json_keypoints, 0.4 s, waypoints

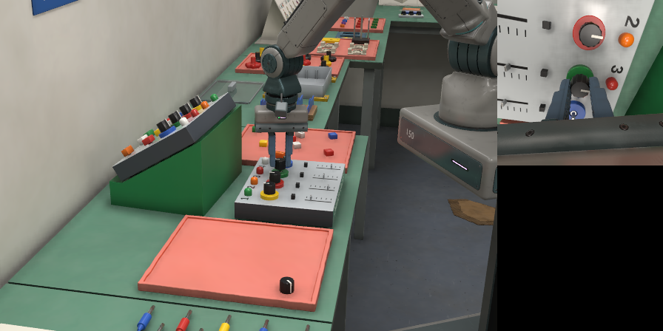R 476 -88 854, 0 0 -100, 97 -26 0, 22. Base. Camera 979 1271 1420, -28 -89 -37, -95 30 0
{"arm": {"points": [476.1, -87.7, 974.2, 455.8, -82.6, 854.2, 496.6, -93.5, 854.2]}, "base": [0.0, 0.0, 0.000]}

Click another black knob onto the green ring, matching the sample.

{"arm": {"points": [476.0, -87.2, 957.6, 466.3, -85.0, 837.6, 485.8, -90.2, 837.6]}, "base": [-0.2, 0.0, 0.001]}
